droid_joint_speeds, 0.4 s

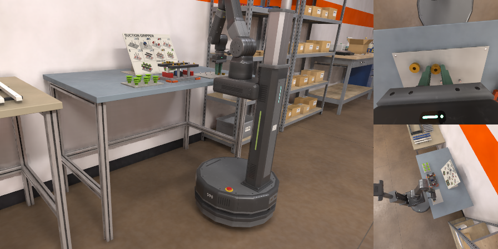R joints 12 34 124 0 22 -12, 328 -122 878, 0 0 -100, 0 100 0, 24. Torso joints 490. Base. Camera -880 1415 1153, 66 -68 -33, -70 -71 5

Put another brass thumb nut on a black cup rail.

[-0.18, -0.26, -0.04, 0.00, 0.30, -0.27, 1.00, 0.000, 0.000, 0.000, 0.000]
